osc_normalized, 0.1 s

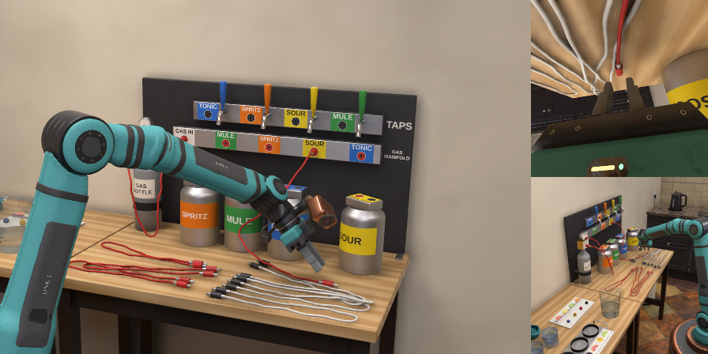R 492 -661 838, -15 -62 -77, 97 -23 -1, 24. Camera -1212 -557 1493, 97 2 -24, 3 -100 3

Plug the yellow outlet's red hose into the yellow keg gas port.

[-0.002, -0.017, -0.015, -0.059, 0.017, -0.025, 0.56]
